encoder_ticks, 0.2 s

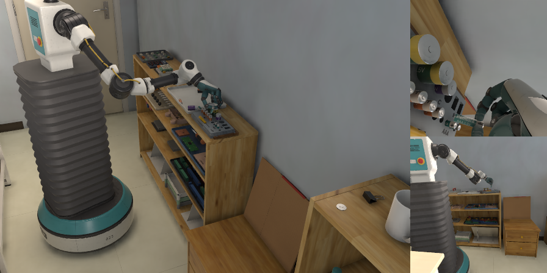R joints 12 46 79 -5 -71 14, 408 -684 968, -33 -59 -74, 87 -49 0, 0, tips 17 35 106, 20 54 108, 7 45 63, -10 43 56, -22 42 51. Torso joints 405. Base. Camera -646 -1823 1723, 57 65 -50, 76 -65 3
2184,2576,2945,1995,1241,2203,0,17,35,106,20,54,108,7,45,63,-10,43,56,-22,42,51,405,0,0,2048

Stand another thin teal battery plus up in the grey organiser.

2137,2582,2893,1949,1357,2193,0,18,43,102,21,47,103,7,44,63,-10,43,56,-22,42,50,405,0,0,2048
